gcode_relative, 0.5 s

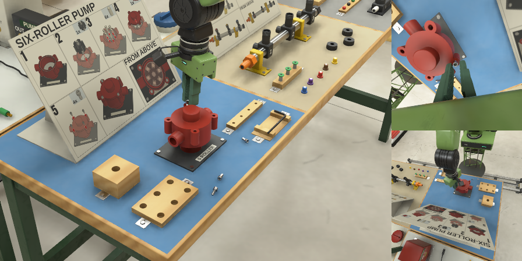R 804 24 87, 2 6 -100, 95 -32 0, 15. Camera 178 902 795, 46 -66 -59, -82 -58 1

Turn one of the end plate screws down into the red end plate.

G91 G1 X-0.5 Y-0.6 Z0.1 A-2.3 B0.7 C0.0 S14.7
